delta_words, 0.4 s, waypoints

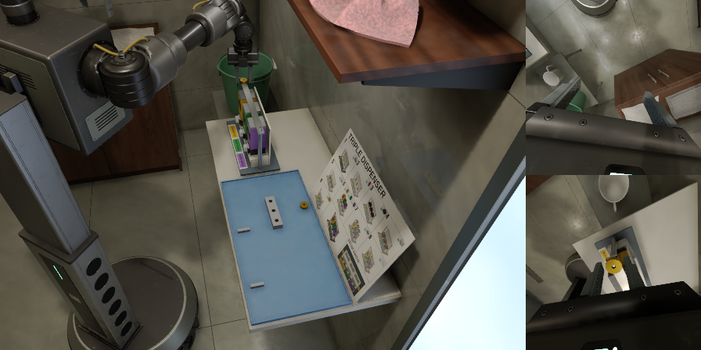R -63 887 1362, 0 100 0, 100 0 2, 36. L -591 680 1484, 0 100 0, -88 0 47, 110. Camera 1941, 1 72 69, 100 -1 0

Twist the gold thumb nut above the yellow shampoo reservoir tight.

R right 1 down 1 ccw 36 close 21 L right 0 tipaway 0
